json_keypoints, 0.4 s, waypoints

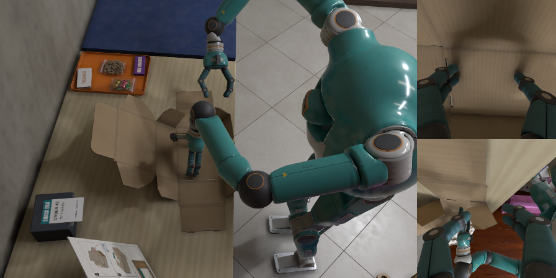R 422 -240 72, -2 74 -67, -99 -12 -10, 57, tips 0 -37 146, 12 36 147, -12 37 147. L 521 3 20, 14 2 -99, 2 -100 -2, 100, tips 0 59 146, 12 -57 147, -12 -58 147. Base. Camera 552 753 1171, -7 -58 -81, -100 5 4
{"right": {"points": [424.3, -329.3, 152.4, 460.0, -235.8, 76.0, 384.4, -244.6, 68.2], "thumb": [0.0, -37.3, 145.7], "index": [11.5, 35.9, 146.9], "middle": [-11.5, 36.9, 146.9]}, "left": {"points": [504.3, 0.8, 138.6, 522.0, -56.8, 18.7, 519.9, 63.2, 20.9], "thumb": [0.0, 59.3, 145.6], "index": [11.5, -57.4, 146.6], "middle": [-11.5, -58.4, 146.8]}, "base": [0.0, 0.0, 0.000]}

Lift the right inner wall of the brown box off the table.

{"right": {"points": [472.8, -347.5, 169.0, 477.8, -262.0, 80.6, 439.3, -295.9, 62.4], "thumb": [0.0, -27.1, 144.5], "index": [11.5, 27.1, 145.7], "middle": [-11.5, 27.8, 145.7]}, "left": {"points": [503.6, 2.7, 128.5, 520.6, -47.4, 8.6, 519.5, 57.7, 10.6], "thumb": [0.0, 57.4, 146.1], "index": [11.5, -57.7, 146.6], "middle": [-11.5, -53.4, 147.4]}, "base": [0.1, 0.0, 0.000]}
